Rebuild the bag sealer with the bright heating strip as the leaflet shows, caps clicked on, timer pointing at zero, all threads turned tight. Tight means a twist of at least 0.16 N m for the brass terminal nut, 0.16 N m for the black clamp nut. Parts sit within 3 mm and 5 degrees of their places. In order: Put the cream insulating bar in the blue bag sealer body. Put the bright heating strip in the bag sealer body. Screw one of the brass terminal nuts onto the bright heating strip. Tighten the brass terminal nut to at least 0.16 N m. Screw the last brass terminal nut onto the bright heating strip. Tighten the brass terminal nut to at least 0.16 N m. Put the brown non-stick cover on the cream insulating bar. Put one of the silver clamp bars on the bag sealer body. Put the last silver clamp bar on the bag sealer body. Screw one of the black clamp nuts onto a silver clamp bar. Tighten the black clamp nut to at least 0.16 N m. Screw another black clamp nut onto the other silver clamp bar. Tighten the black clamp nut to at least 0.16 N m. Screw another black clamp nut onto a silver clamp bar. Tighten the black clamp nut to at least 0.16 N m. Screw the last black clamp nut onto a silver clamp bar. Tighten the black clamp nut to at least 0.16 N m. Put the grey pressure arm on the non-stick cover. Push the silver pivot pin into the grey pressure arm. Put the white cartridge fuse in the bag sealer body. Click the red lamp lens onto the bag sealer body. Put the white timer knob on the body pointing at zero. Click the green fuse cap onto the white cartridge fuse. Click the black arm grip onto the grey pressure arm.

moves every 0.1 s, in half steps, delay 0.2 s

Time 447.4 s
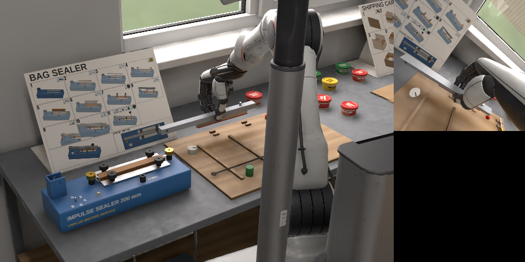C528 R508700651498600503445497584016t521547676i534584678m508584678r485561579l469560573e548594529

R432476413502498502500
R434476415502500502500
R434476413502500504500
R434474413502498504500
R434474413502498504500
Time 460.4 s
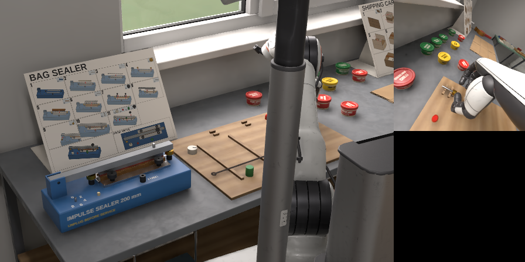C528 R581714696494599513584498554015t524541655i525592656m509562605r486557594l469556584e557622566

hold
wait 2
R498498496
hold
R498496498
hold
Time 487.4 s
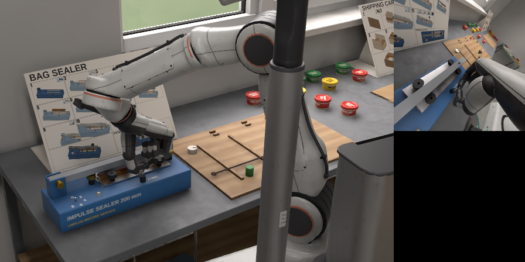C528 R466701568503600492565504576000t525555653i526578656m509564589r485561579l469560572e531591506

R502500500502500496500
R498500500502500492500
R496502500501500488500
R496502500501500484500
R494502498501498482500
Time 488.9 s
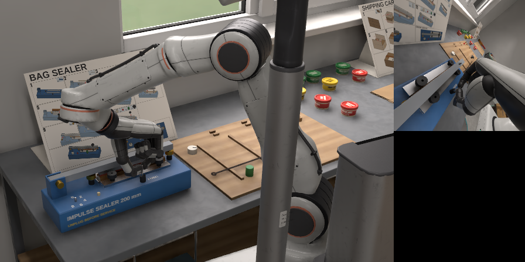C528 R465701568523597495564489576000t525555653i526578656m509564589r485561579l469560572e519596509

R510484500497500522500
R512486499497500526500
R510488500497500522500
R506490500499500514500
hold
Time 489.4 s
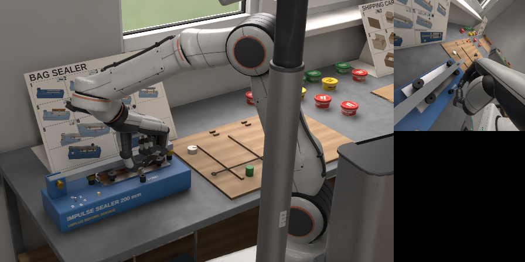C528 R466698568506600492565502576000t525555653i526578656m509564589r485561579l469560572e531591506

hold
hold
R502504500
R500510500500500498500
R500512500502500498500
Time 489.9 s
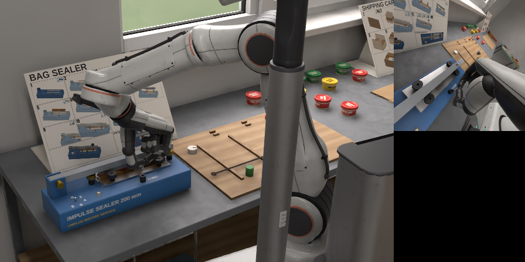C528 R466698568504600492565503576000t525555653i526578656m509564589r485561579l469560572e532591506

R500512500502500498500
R502508500
R504504502
hold
R506502500
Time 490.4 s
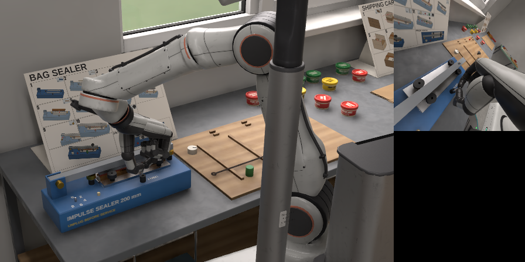C528 R466701569505600493565502576000t525555653i526578656m509564589r485561579l469560572e530592507

hold
R504502500
hold
R504502500
R502502500500500496500
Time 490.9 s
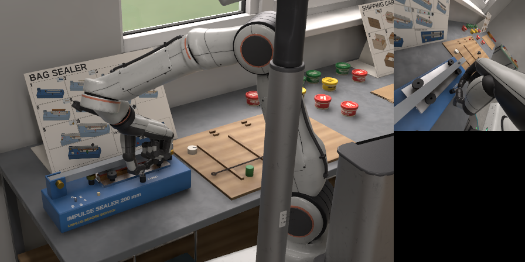C528 R466701569505600493565502576000t525555653i526578656m509564589r485561579l469560572e530592507

R500500500502500492500
R496500500501500488500
R496500498503500484500
R496500498503500482500
R496500498503500484500
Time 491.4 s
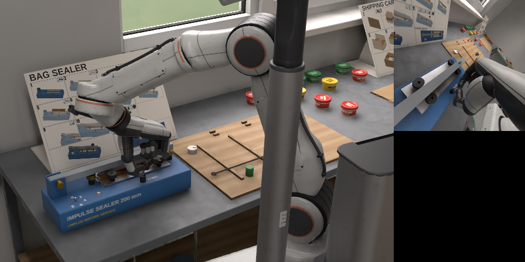C528 R466702568514599494565495576000t525555653i526578656m509564589r485561579l469560572e525594508

R496502500501500486500
R498502498502500490500
R500500500
hold
hold
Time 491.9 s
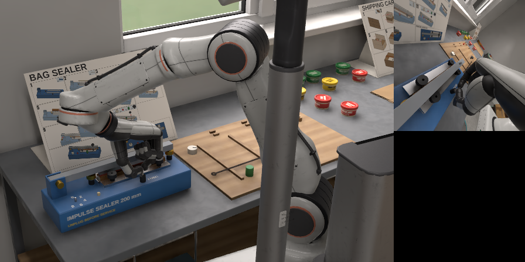C528 R465702568525597496564487576000t525555653i526578656m509564589r485561579l469560572e518597510

hold
R502504498
R502508500
R502510500
R502510500
hold
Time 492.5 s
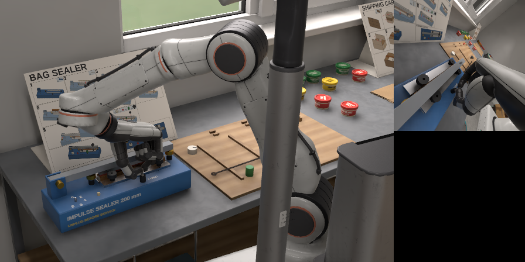C528 R465704568525597496564487576000t525555653i526578656m509564589r485561579l469560572e517597510

hold
hold
Rt500502499i500498499
Rt500500499i500499500
Rt500499500i500501500
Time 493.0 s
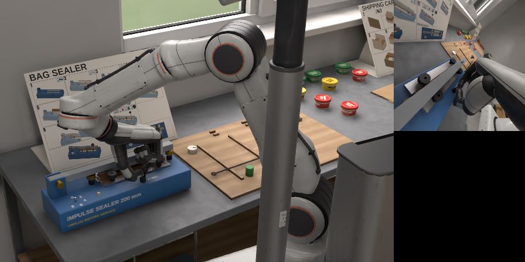C528 R465705568525597496564487576000t525555653i526578656m509564589r485561579l469560572e517597510

Rt500498500i500502500
Rt500498500i500503499
Rt500497500i499503500
Rt500496500i499505500m500498506r500498505l501497503
Rt500497501m500497510l500498504
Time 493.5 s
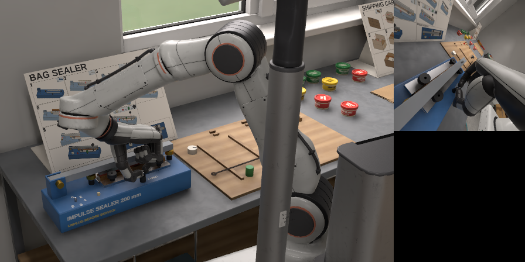C528 R465704568525597496564487576000t524552653i526581656m509564589r485561579l469560572e517597510

Rt500497501m500498512r500497510l501497508
Rm500500509r500499506l501500505
Rm500501506r500500505l501500503
Rr500500503l501500502
Rm499500503r500500503l500500502
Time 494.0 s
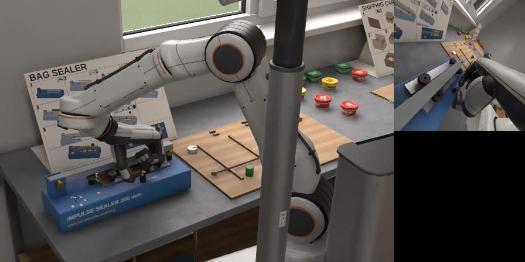C528 R465705568525597496564487576005t524548654i525585656m509562603r486558589l469557580e517597510

Rr500500503l500500502
Rr500499502l500500502
R502486502r500499502
R502464508l501499502
R503448530t500496500i499504500
R505442562500496502500
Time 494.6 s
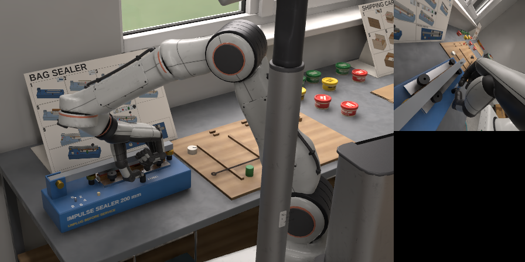C528 R465700570524597496564487576005t524547654i525586656m509561605r486557594l469556584e518596510

R522452581500492504500
R550462584500492504500
R574476575500492504500
R588486572502490506500
R589500570504490506500
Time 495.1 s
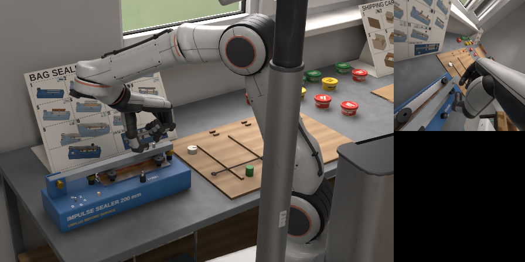C528 R474690589522598496560490580011t524544654i525589656m509562606r486557594l470555584e527593512

R586510570504492504500
R582516574502492504500
R578518578502490506500
R576518584504490506500
R574518584504490506500
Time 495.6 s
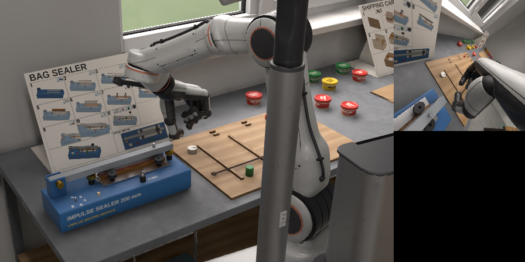C528 R496693609517599498553493585011t524544654i525589656m509562606r486557594l470556584e539591512

R572518583504492506500
R572518583504492506500
R570518583502490506500
R570518583502490504500
R570518585504492504500
